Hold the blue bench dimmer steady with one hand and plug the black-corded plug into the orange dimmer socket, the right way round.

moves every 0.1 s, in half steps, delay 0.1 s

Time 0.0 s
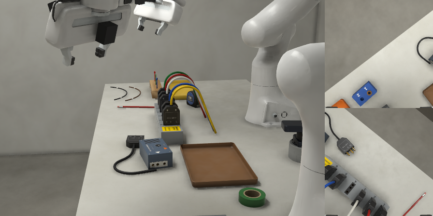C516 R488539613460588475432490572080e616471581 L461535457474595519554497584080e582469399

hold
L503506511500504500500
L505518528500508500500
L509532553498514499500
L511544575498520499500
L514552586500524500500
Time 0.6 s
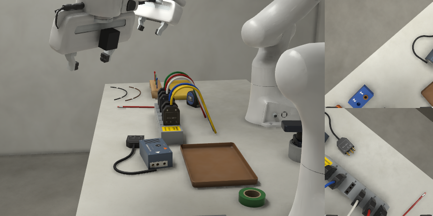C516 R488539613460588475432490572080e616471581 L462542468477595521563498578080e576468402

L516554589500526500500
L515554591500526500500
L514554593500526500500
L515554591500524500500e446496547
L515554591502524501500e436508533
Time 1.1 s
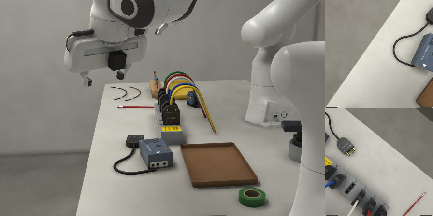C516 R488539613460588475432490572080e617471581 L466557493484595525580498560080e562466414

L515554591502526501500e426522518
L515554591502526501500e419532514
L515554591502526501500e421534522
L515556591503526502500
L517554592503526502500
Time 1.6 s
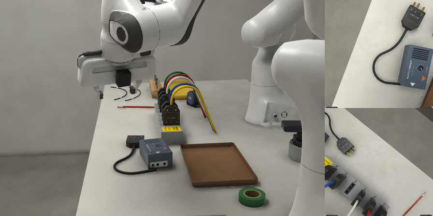C516 R488539613460588475432490572080e617471581 L470572518490595530592497539080e540473421

L517554592503524502500e420554528
L515554591505524503500e414572518
L514556588503524502500e417582522
L516558589503526502500e420592524
L514564586505524503500e424606524
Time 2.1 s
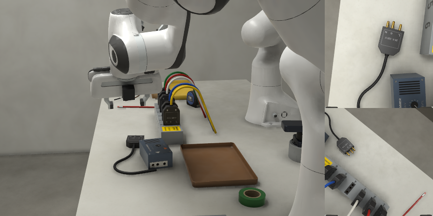C516 R488539613460588475432490572080e617471581 L475587543497594534599498515080e518493428

L512574576505522503500e436606528
L512580569505522503500e447610530
L509574553503518502500e459604520
L504558534503510502500e475576516
L501534519503506502500
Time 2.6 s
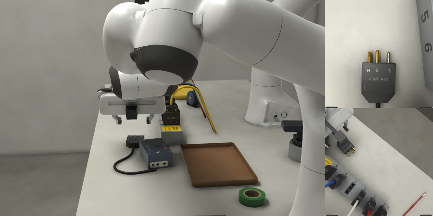C516 R488539613460588475432490572080e616471581 L477606559502593537600500497080e505519435

L501514507502502501500
hold
hold
hold
hold
L498514499500500500494e496520495
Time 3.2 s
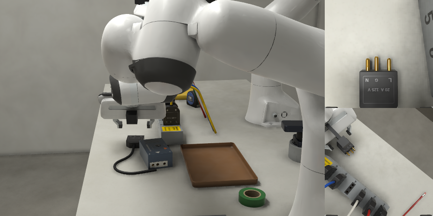C516 R488539613460588475432490572080e616471581 L477608560501593537600500496080e505521436

L498532499e492540493
L501548498e493542501
L502552501500498500500e495534509
L500546500
L500532500
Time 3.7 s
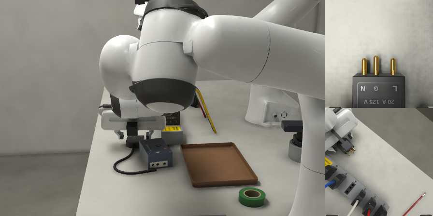C516 R488539613460588475432490572080e616471581 L477619560501593537600500497074e503531436

L500516500
hold
hold
L500498500500500500471
L500500500
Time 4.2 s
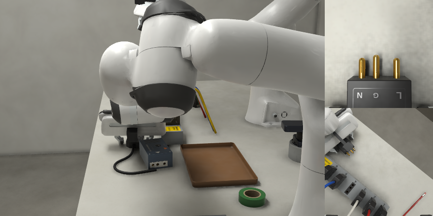C516 R488539613460588475432490572080e616471581 L477621560501593537600500497071e503532437

hold
hold
hold
hold
L503478499500500500490
L503452499
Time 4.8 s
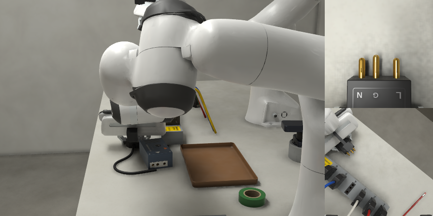C516 R488539613460588475432490572080e616471581 L477620560501593537600500497055e503531436

L501422498500498500500
L505402496500496500500
L507390495500494500500
R499500497500498500460 L513394493498490499500
R498506487503494499460 L520416486498480499500
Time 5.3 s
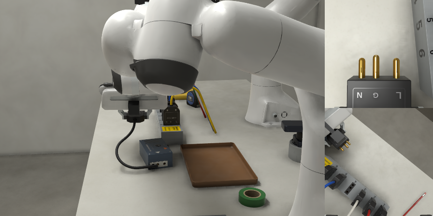C516 R488539613460588474431490572075e616471582 L479594559499593538600500503055e507516430

R495516472506486497460 L527442481500470500500
R492526454508476493460 L530470480500464500500
R488534443511470492460 L530490480500462500500
R487536438511468492467 L529500477500464500500
R486536435511466492500 L529500477498464499500
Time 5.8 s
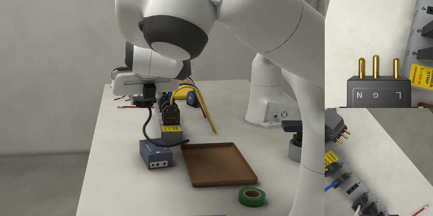C516 R486546601471592474416489554003e611468585 L487586553486593535593501536055e513502427

R487536433511466492500e465488513 L530498480499464497500
R489536434511466492500 L531500478500464500500
R488536436508466493500 L529500477500464500500
R486536435508466493500 L531500478500464500500
R486538435507466492500 L529500477498464499500
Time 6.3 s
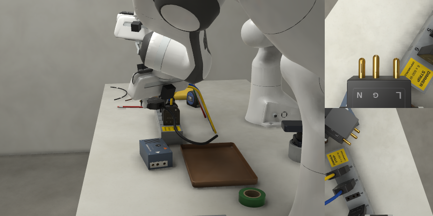C516 R482556582487596477403492522000e599464591 L495586547475592528574500567055e520491428

R488538436505464491500 L531500478498464499500
R487538438503464490500e426488550 L531500478498464499500
R487530438504466493500e426494550 L529500477500464500500
R487522445503472495500e464516466 L524498481500470500500
R490524453500476496500e486530414 L520500486498476499500
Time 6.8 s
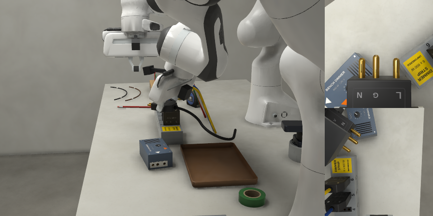C516 R479565565502598479401499489000e583462597 L503586541467593518547500588055e526483430

R492532457501476494500 L520500486498478499500
R487530458499476493500 L525500484500472500500
R489534441498470492500 L528500479500466500500
R488538436496466491500 L531498478498464499500
R485538437496466491500 L531500478498464499500
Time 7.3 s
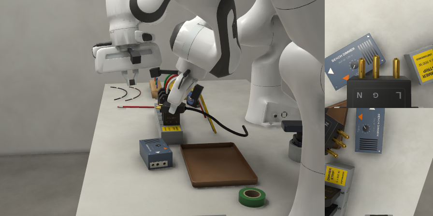C516 R476574550515597482408507461000e575472579 L510586536463593508520499598055e532477432

R487538438494466490500 L531500478498464499500
R488536436492466489500 L531500478498464499500
R488538436492466489500 L529516477499464502500
R491540438492466489500 L532538476498466503500
R502546439492468491500e460548477 L527566481497474505500
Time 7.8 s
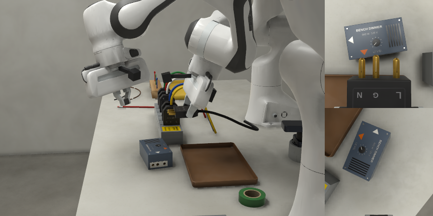C516 R473584532531594485428513432000e563487568 L519590530462592494484500599055e537473438

R515554442490468490500 L519588487498484508500e458534554
R531564444490468490500 L511582492498492508500e436554535
R546570450490470490500 L507562495500496504500e441556515
R545558461492476491500 L505534498501500503500e464536503
R535542478494484494500
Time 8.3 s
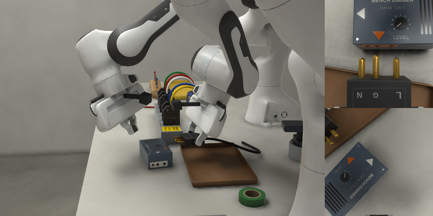C516 R482601518545589488452512413000e558498562 L522609528458590489475500597055e524484447

R519522490
R509508496
R500500500500500500500
hold
R500502500
R500512500 L499504502501498498500
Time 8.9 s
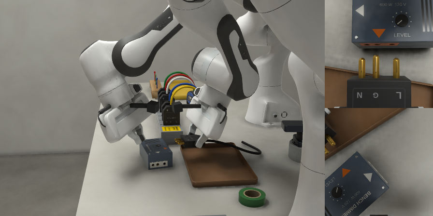C516 R485604516546588488455512411000e558498561 L522609528457590489475500597055e524484446

R503524499 L497510501502498497500e482520492
R504530497 L496516500501500494500e472532484
R504530497 L496522500501500494500e471536486
R503522499500498500500 L494524499501498494500e473536487
R502512501 L492524498503498495500e477534485
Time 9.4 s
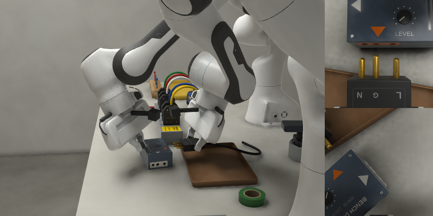C516 R486610516546588488455512411000e557502559 L521613528462592489475500597055e518492443

R502506501 L489514499502500497500e482528483
R502506501 L489504499e486520483
R503506499 L488500498e493512487
R503506499 L490500497
R504508500e509510489 L492500498
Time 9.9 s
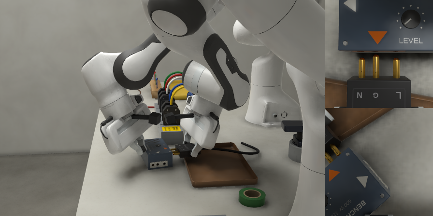C516 R486612516546588489456512411000e557502559 L518616527464593490474500597055e514497439

R504510500e512512486 L492500498
R506512501e508508491 L492500498
L492498498
hold
hold
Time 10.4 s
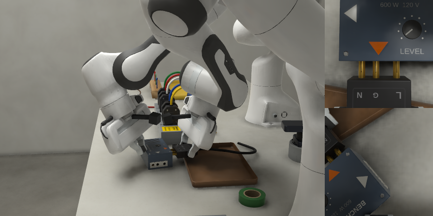C516 R486612516546588488456511411000e558504557 L516616527464593490474500597055e514497439

hold
L494500499
R509512500 L488500498
R511512501 L486500497
L484500496
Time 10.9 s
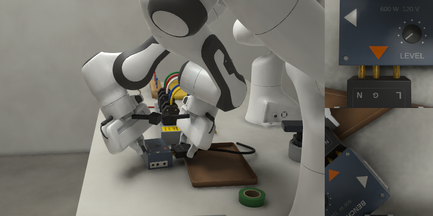C516 R486612516545588488456511411000e559504557 L515616526464593490474500597055e515497438

R512512502 L481500496
R513512501 L482500495
R515514502 L481500496
L480500495
R517514503 L478500494498498503500
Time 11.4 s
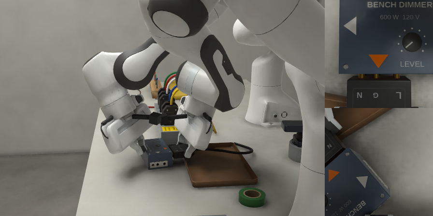C516 R486612516545589488455511411000e559503557 L514616526465593491474500597055e515497437

L476500493
R519514504 L474500492
L472500493
R520514502 L470500492
R521514503 L468500491
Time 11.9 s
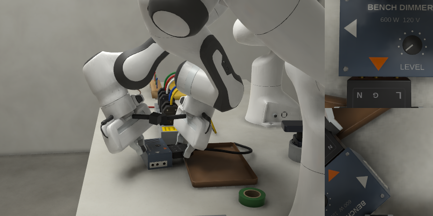C516 R486612516544589488455510411000e559503557 L513616526464593490474500597055e515497437

hold
hold
R515516502 L484500496498500503500
R511516501 L494500499499500502500
R509516500 L500500500
R507516499 L506500501
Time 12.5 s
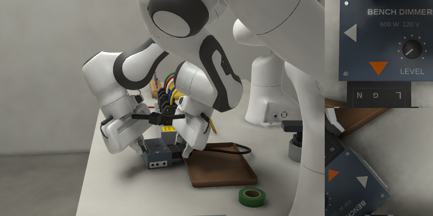C516 R486612516545588489456511411000e559504557 L512616526464593491474500597055e514497437

R504516500
L508500502
hold
hold
L500500500500500500500
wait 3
L500500500500500500517
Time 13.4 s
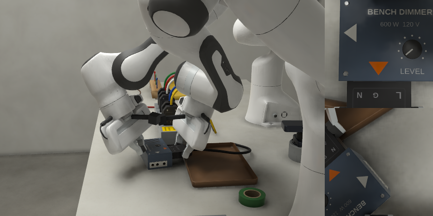C516 R486612516546588489456512411000e558504557 L512616526463593490474500597055e515497437

hold
hold
hold
R503510499 L504494500
R501492498 L514478503
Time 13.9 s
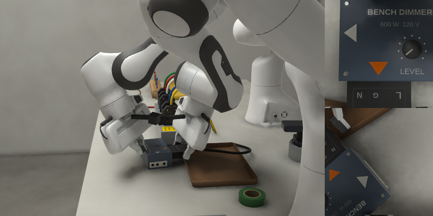C516 R486612516546588489456512411000e558504557 L513615526463593490474500597072e515497437

R492464498499500502540 L524456507500502500508
R476430498499500502540 L530432508
R462412502500502500540 L536416509
R453410506500500500540 L538410510
R455422507500500500540e476488523 L534420510e529470477
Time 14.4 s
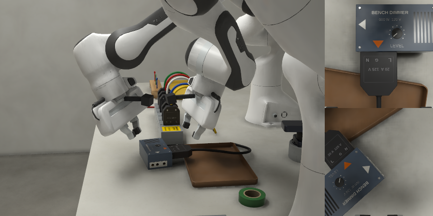C516 R478594516545588489455512411030e557499561 L521596528463593491475499597080e524485433

R463440504500500500540 L526440508498498499500
R477462503498500499535 L519462504
R492486502 L508482502
R497498501
hold
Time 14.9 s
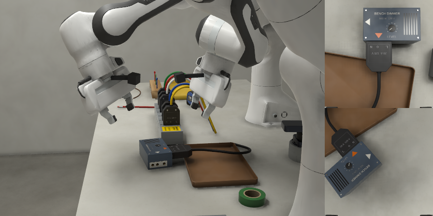C516 R473585517546588488455511411080e554498564 L525587529464593490475500597080e526483430

hold
hold
hold
hold
hold
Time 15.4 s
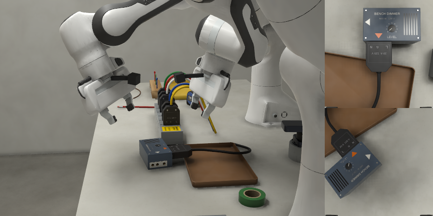C516 R473585517546588488455511411080e554498564 L525587529464593490475500597080e526483430

hold
hold
hold
hold
hold
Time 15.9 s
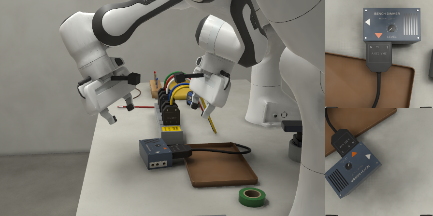C516 R473585517546588488455511411080e554498564 L525587529464593490475500597080e526483430

done
